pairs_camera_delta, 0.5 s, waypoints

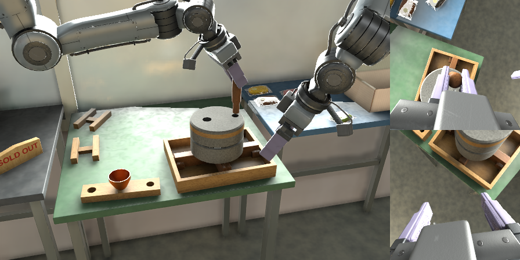R 180 25 817, -38 65 66, 49 -46 74, 94. L 112 -131 953, 50 63 59, 37 47 -80, 23. Base. Camera 1346, -2 -86 -51

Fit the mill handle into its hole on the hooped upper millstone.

R: position x=+0 y=+0 z=+0 | L: position x=-2 y=+9 z=+6 rotation rx=+0.3 ry=+0.4 rz=+0.1 grip=-12 | base forward=+0 left=+0 turn_left=+0.0
